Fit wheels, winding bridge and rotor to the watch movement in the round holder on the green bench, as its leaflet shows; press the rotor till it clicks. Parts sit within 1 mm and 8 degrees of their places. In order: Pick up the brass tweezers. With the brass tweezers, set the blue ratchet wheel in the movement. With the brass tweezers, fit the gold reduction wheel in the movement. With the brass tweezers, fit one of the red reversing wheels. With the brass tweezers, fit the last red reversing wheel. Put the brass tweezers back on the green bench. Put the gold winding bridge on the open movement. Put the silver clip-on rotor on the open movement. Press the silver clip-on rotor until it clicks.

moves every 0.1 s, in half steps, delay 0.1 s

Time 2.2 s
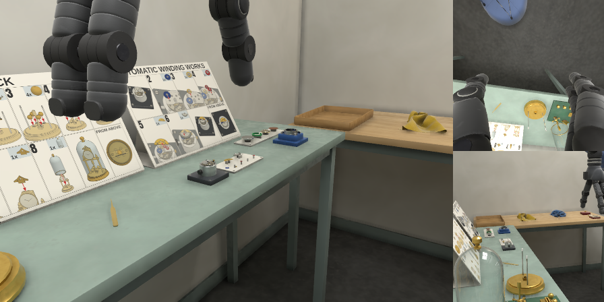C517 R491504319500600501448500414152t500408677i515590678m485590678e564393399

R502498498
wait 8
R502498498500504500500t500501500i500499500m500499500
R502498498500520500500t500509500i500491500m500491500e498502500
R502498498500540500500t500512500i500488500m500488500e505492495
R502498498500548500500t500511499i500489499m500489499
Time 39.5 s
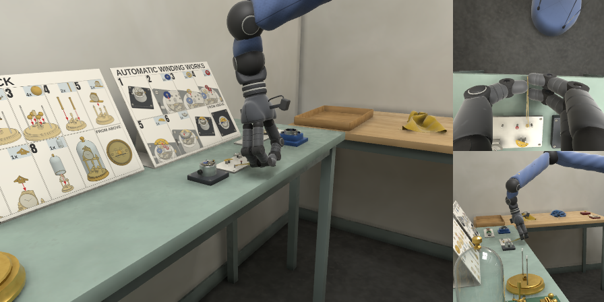C517 R526569458518596479438494421000t500488658i515507660m485509660e610437460

R481448477500508500500e491478493
R461452462500516500500e477488490
R441462448500522498500e465502489
R432474441498526498500e457512487
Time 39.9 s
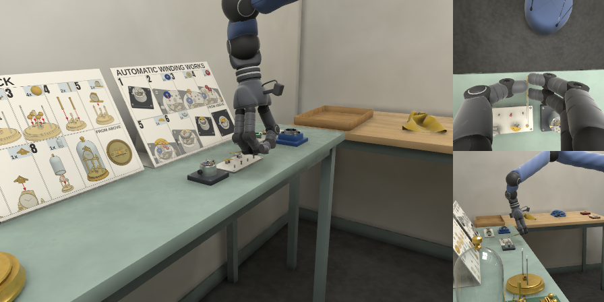C517 R520561452516596478432494427000t500488658i515507660m485509660e609433459

R430478441498526500500e457512487
R432482443498526500500
R439490448500524500500
R453506460500518500500
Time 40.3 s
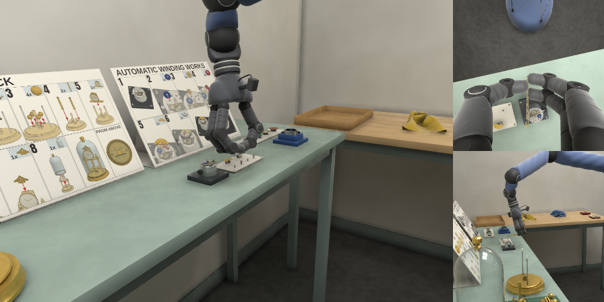C517 R506557440512596475419495441000t500488658i515507660m485509660e600435456

R469516475500512502500
R488514488
R497504493
hold
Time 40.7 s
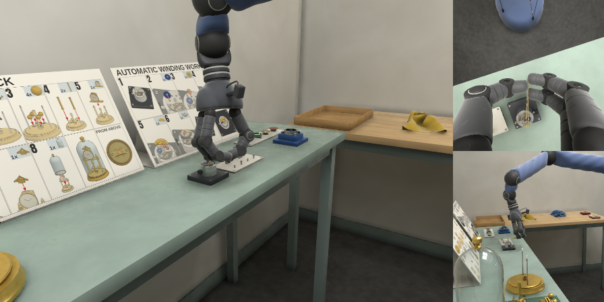C517 R500560436510596474415495447000t500488658i515507660m485509660e596440455

hold
hold
hold
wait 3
R501504496
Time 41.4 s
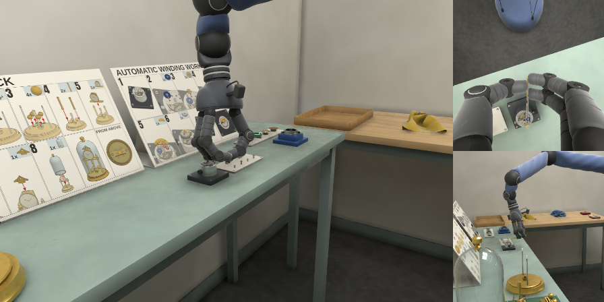C517 R500560436510596474415494447000t500488658i515507660m485509660e596440456

R499510496
R499510496
hold
R501502496
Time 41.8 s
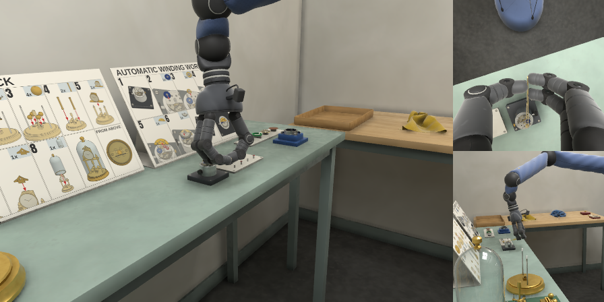C517 R500562436510596474415494447000t500488658i515507660m485509660e596441456

hold
R500500498
hold
hold
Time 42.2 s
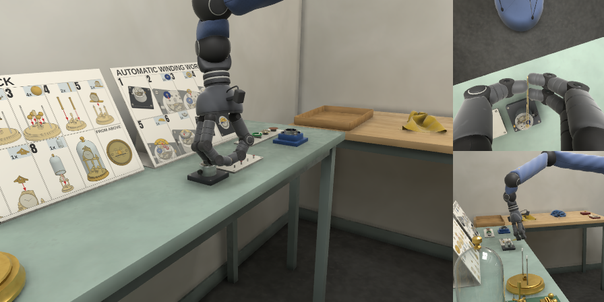C517 R500563436510596474415494447000t500488658i515507660m485509660e596441456

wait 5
Rt500505497i500495497m500496498
Rt500504498m500497499
Rt500503499i500496498m500498499
Rt500502499i500497498
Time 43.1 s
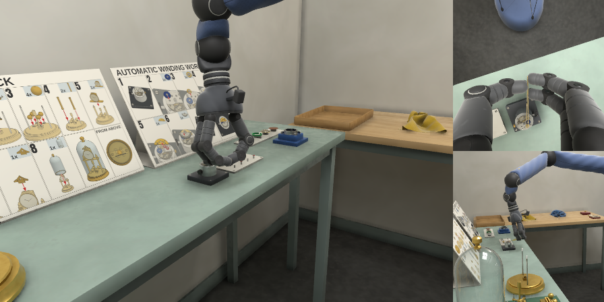C517 R500563436510596474415494447000t500488658i515507660m485509660e596441456

Rm500499499
hold
Rt500502499i500498499
hold
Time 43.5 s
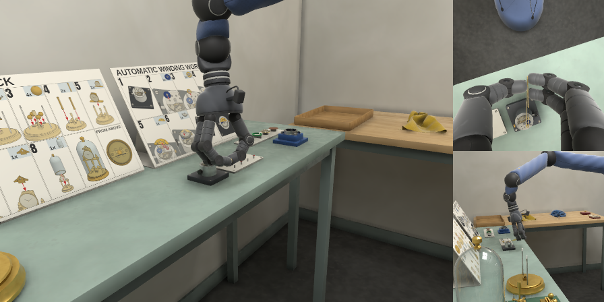C517 R500563436510596474415494447000t500487659i515507660m485509660e596441456

R503496494m500499500
R503494490
R503494492
hold
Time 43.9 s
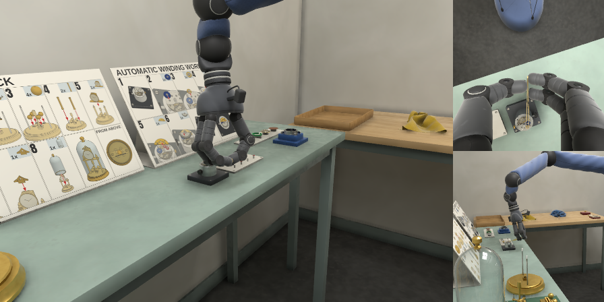C517 R500562435510596474415494447000t500487659i515507661m485510661e596441456

hold
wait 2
R502486498i500497498m500498499
R508474503500498500500
R524472516500496500500e514482502
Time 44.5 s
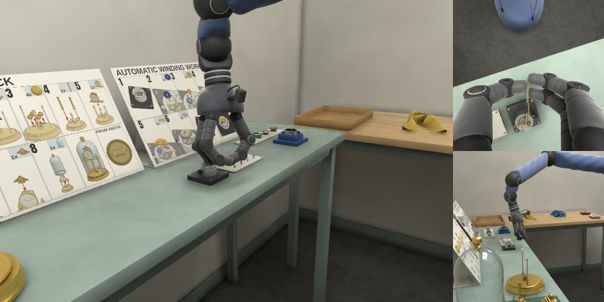C517 R501562435510596474415494447000t500487659i515507660m485510661e597441456

R540480530500494500500e527480506
R558490545500492500500
R568498555500490498500
R572500560500490498500
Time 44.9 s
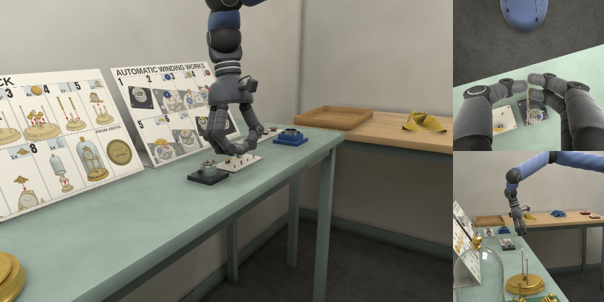C517 R508558441511596474418494444000t500487659i515507660m485510661e604436458

R570504557500490500500e545494513
R561518550500490500500
R551532540502492500500
R531540525
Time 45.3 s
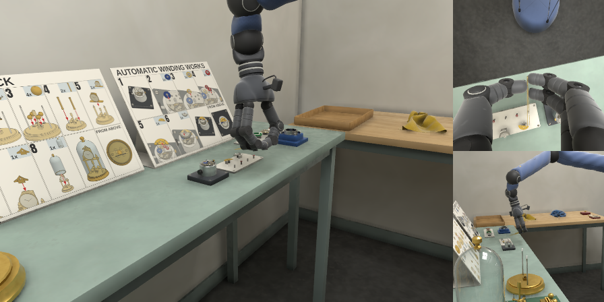C517 R523560454512596475422494438000t500487659i515507660m485510661e614435461

R516538513500498498500
R506522501500498498500
hold
hold
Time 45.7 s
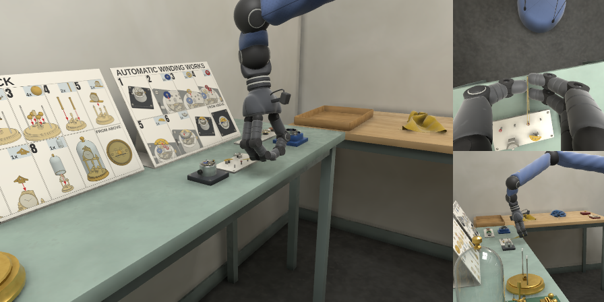C517 R528568458514596475424494436000t500487659i515507660m485510661e616440463

hold
hold
hold
R498498498
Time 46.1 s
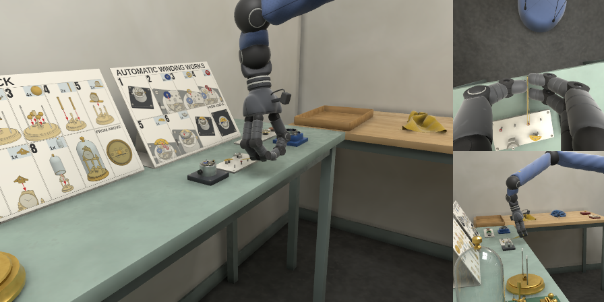C517 R528568458514596475424494436000t500487659i515507660m485510661e616439463

hold
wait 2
R500498500
R498502500
R498504500
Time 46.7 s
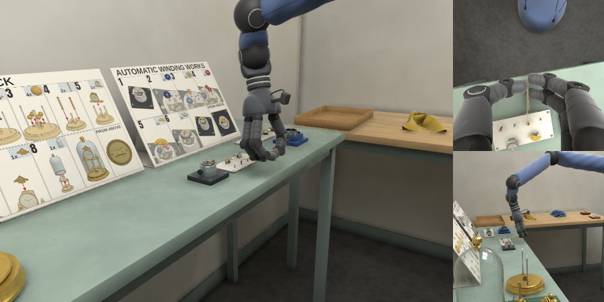C517 R527568459514596475424494436000t500487659i515507660m485510661e616439462

R500502498
hold
hold
hold
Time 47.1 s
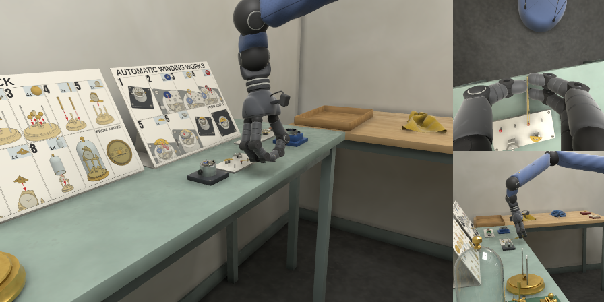C517 R527569459514596475424494436000t500487659i515507660m485510661e615440463

Ri500498499m500497498
hold
hold
hold
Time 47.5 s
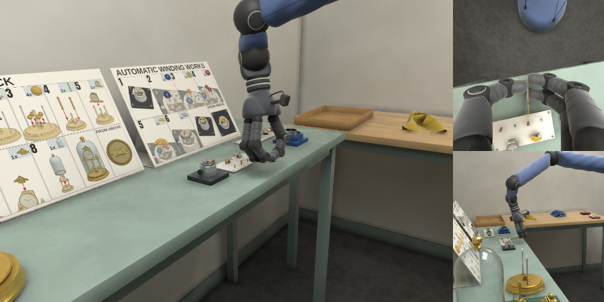C517 R527569459514596475424494436000t500487659i515507660m485510660e615440463

R501498496t500504498i500497499m500497498
Rm500496498
R501500496
hold
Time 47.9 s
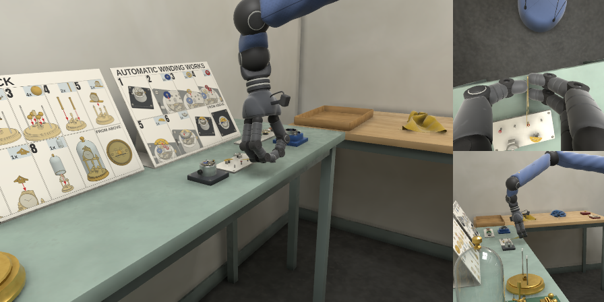C517 R527569459514596475424494436000t500488659i515507661m485509660e615440463

Ri500496498
R501498496m500497499
hold
hold
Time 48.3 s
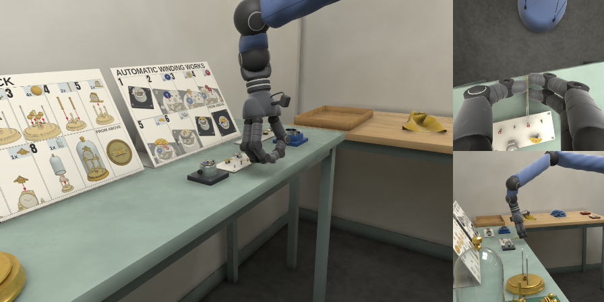C517 R528569458514596475424494436000t500488659i515507661m485509660e616440463

hold
Rt500506497i500495497m500496498
Rt500507496i500494497m500495497
Rm500494497
Rt500507496i500494496
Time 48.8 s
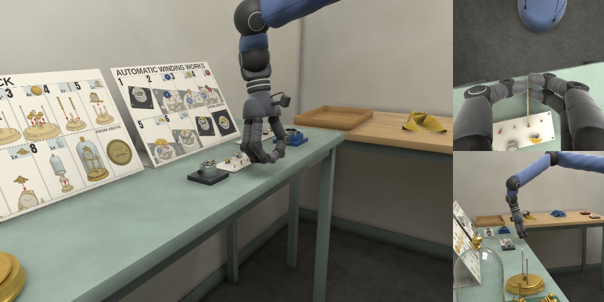C517 R528569458514596475424494436000t500488658i515507660m485509660e616440463

hold
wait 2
Rt500505497i500495498m500496498
Rt500504498i500496498m500497499
Rt500503498i500497498m500498499
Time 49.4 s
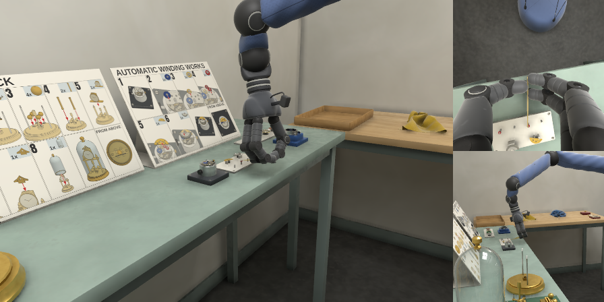C517 R528569458514596475424494436000t500488659i515507660m485509660e616440463

Ri500497498
Rt500502499m500498499
Ri500498499m500499499
hold
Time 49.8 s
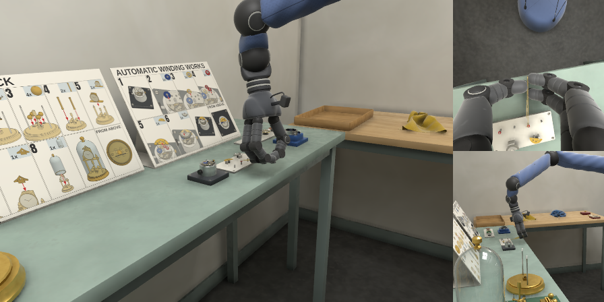C517 R528569458514596475424494436000t500487659i515507660m485509660e616440463

hold
Rt500502499
R500494498m500498499
R500486498t500503499
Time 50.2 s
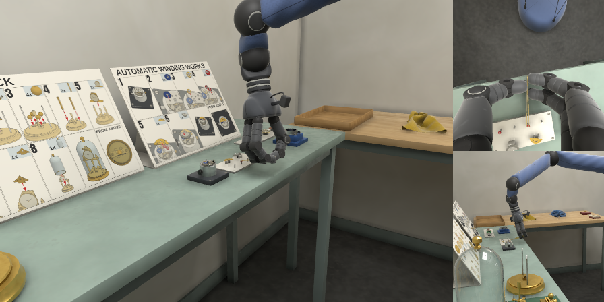C517 R528569458514596475424494436000t500487659i515507661m485510660e616440463

R501484496
R501490496i500497498
hold
hold
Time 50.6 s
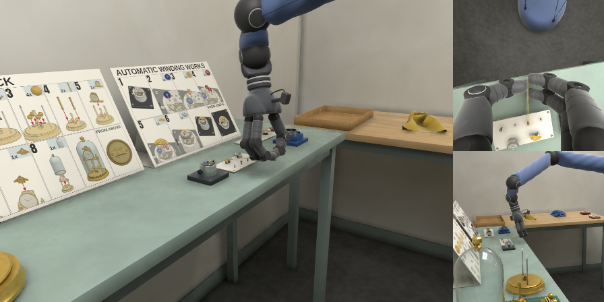C517 R528568458514596475424494436000t500488659i515507660m485510660e616440463

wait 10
R498500498
R498504498
R500504498
R501502496
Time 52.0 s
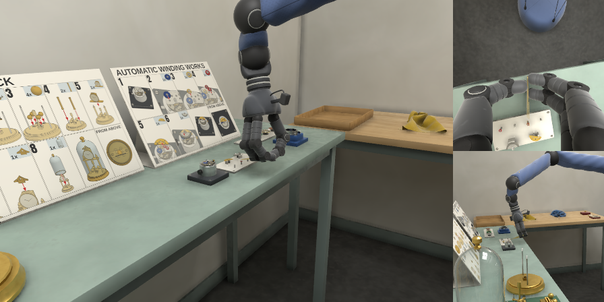C517 R527568458514596475424494436000t500488659i515507660m485510660e616440463

R501500496
hold
hold
hold
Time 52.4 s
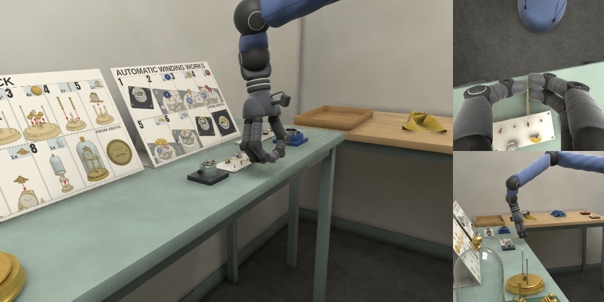C517 R527569458514596475424494436000t500488659i515507660m485510660e616440463

hold
hold
hold
R500498498t500504498m500497499
R500500498
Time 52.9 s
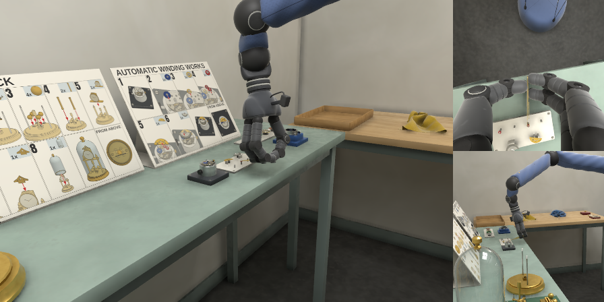C517 R527569458514596475424494436000t500488659i515507660m485510660e616440463

hold
hold
R501498496
hold
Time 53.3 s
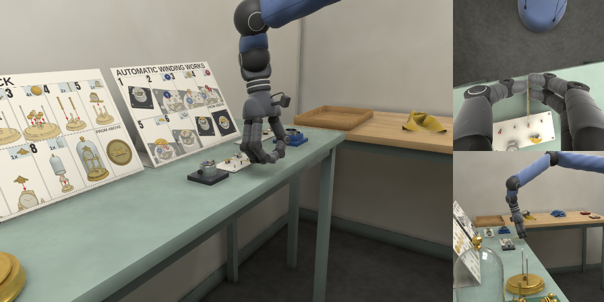C517 R527569459514596475424494436000t500488659i515507660m485510660e616441463

hold
hold
Rt500505497i500495498m500496498
Rt500507496i500494497m500495497
hold
hold
Rm500495498
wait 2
R497484495500502500500e496492497
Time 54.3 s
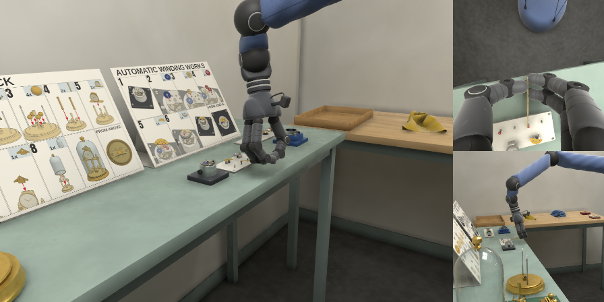C517 R528570458514596475424494436000t500488659i515507660m485509660e616441463

R491470491500506500500
R477454480500514500500
R460450468500524500500
R444462457500534500500
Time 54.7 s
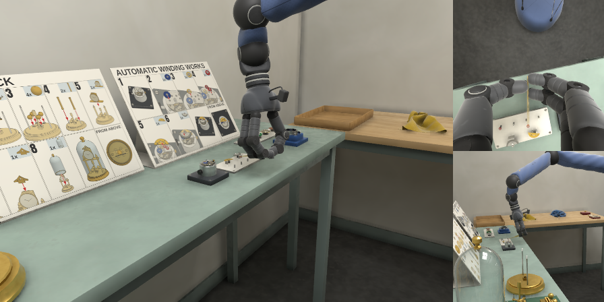C517 R525565457512596475420494440000t500488659i515507660m485509660e616438462

R431480451500542500500e476522498
R423490448500544500500e470528497
R423490448500546500500e472530498
R423492450500546502500e474532498
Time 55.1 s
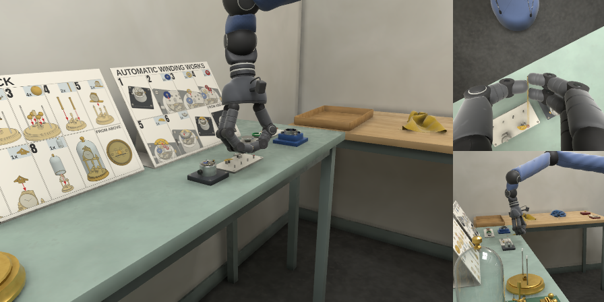C517 R511559447505596473407495465000t500488659i515507660m485509660e612441462

R422488452500546502500e470530495
R424490456500546502500e470532495
R425494460500544502500e465534493
R438506470500536502500e469532493
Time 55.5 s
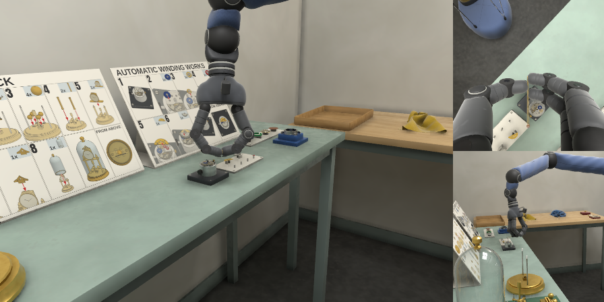C517 R492558436494596473400495502000t500488659i515507660m485509660e603447460

R457518479500524502500
R479514489500512502500
R495504495
hold
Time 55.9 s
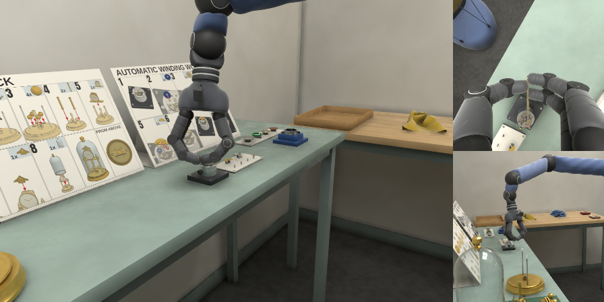C517 R484561433490596474402494517000t500488659i515507660m485509660e600451459

hold
hold
hold
hold
hold
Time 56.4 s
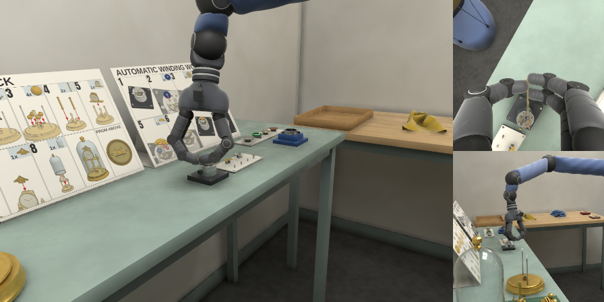C517 R484561433489596474402494517000t500488659i515507660m485509660e600451459

hold
R501502496
R499504496
R499504496
R498502498
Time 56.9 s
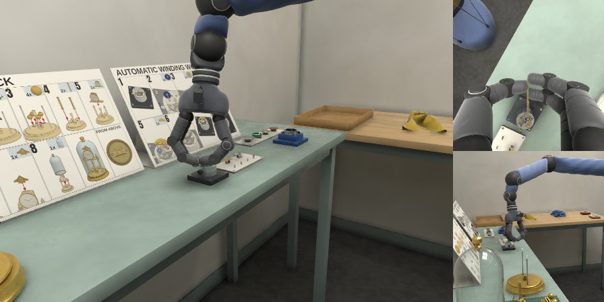C517 R484562432489596474402494517000t500488659i515507660m485509660e600452459

R500502498
hold
R500500498
hold
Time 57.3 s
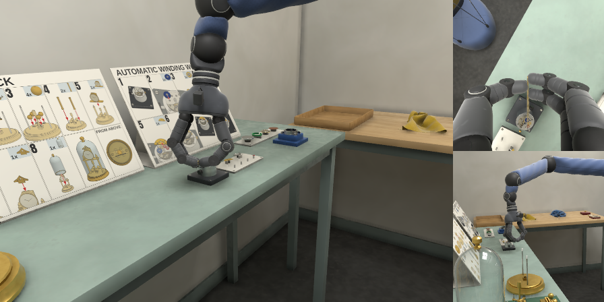C517 R484562433489596474402494517000t500488659i515507660m485509660e600452459

R501498496
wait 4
Rt500505497i500495497m500496498
Rt500503498i500496498
Rm500497499
Rt500502499i500497498m500498499
hold
Ri500498499
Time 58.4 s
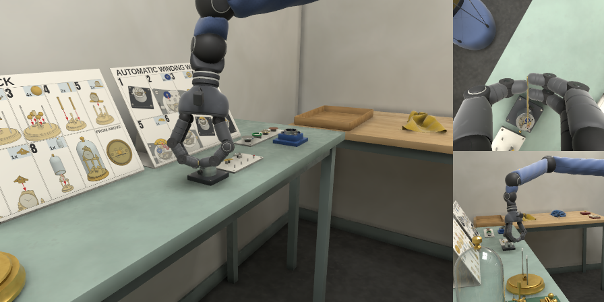C517 R484563432489596474402494517000t500487659i515507660m485509660e600452459

Rt500502499
hold
R499496494m500499499
R499494492
R499494492
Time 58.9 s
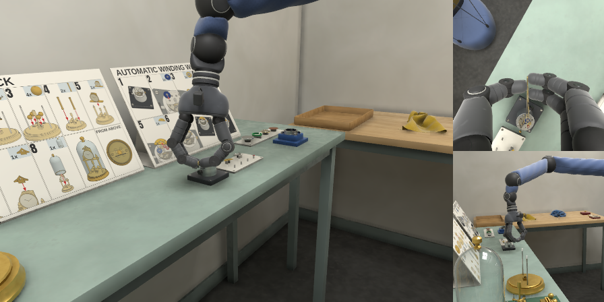C517 R484563432489596474402494517000t500487659i515507661m485509660e600452459

Rm500498499
hold
hold
R504486501500498500500
R514476504500496500500
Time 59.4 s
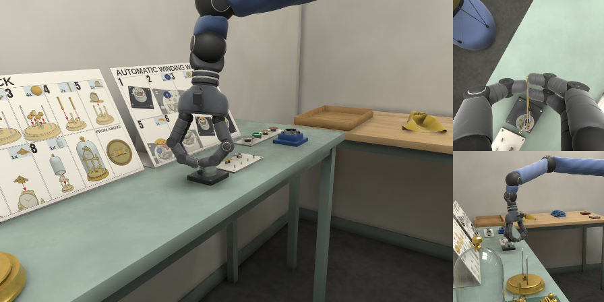C517 R484562432489596474402494517000t500487659i515507661m485510661e600452459

R532474517500488500500
R552482530500478500500
R568492543500470500500e537478510
R579498551500468500500e541478510
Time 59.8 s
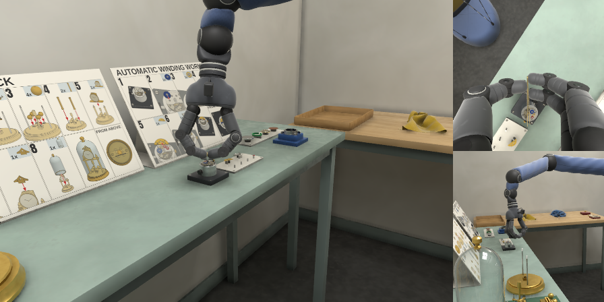C517 R491558436491596473401493508000t500487659i515507661m485510661e605449461

R581498555500466498500e537478508
R580500557500466498500e532478505
R578500557502466498500
R580498559502466498500
